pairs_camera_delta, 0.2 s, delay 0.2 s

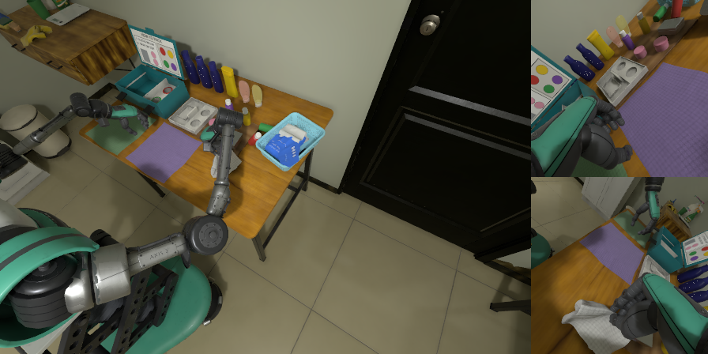R -179 -93 897, 11 52 84, -87 -36 34, 0, tips 16 36 124, 22 50 126, 4 47 126, -12 47 122, -28 49 109. L -521 -198 1013, 6 51 86, -72 62 -31, 34, tips 15 -22 125, 21 -71 125, 4 -71 125, -12 -71 122, -28 -73 109. Base. Camera 1528, -7 -51 -86

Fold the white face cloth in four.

R: position x=-28 y=+1 z=+33 rotation rx=-1.3 ry=+3.0 rz=-1.1 grip=+1 thumb thumb_x=+3 thumb_y=+33 thumb_z=-17 index index_x=-3 index_y=-20 index_z=-10 middle middle_x=+1 middle_y=-10 middle_z=-5 ring ring_x=+0 ring_y=+0 ring_z=+0 little little_x=+0 little_y=+0 little_z=+0 | L: position x=+0 y=+0 z=+0 thumb thumb_x=+0 thumb_y=+0 thumb_z=+0 index index_x=+0 index_y=+0 index_z=+0 middle middle_x=+0 middle_y=+0 middle_z=+0 ring ring_x=+0 ring_y=+0 ring_z=+0 little little_x=+0 little_y=+0 little_z=+0 | base forward=+0 left=+0 turn_left=+0.0
